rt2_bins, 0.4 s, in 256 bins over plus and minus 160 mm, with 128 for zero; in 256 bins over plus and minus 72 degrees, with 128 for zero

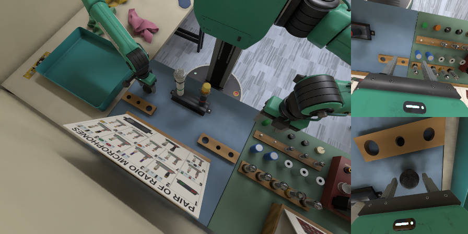R 475 -221 31, 1 -1 -100, 0 -100 1, 70. L 441 316 212, 1 0 -100, 0 100 0, 67. Base. Camera 735 149 745, -26 -21 -94, -54 84 -4

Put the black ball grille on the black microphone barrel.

0 129 128 126 128 128 128 186 128 128 128 128 128 128 100 128 128 128
